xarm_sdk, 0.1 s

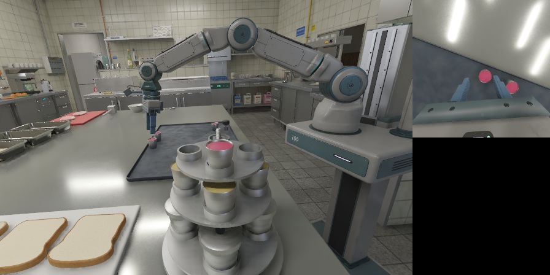R 702 -294 942, 14 3 -99, 16 -99 0, 53. Camera 728 522 1170, -29 -90 -33, -95 32 -5
arm.set_servo_cartesian([701.6, -293.9, 942.3, -179.8, -8.1, 9.4])
arm.set_gripper_position(409)

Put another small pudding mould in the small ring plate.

arm.set_servo_cartesian([703.2, -304.1, 927.2, -180.0, -8.2, 9.5])
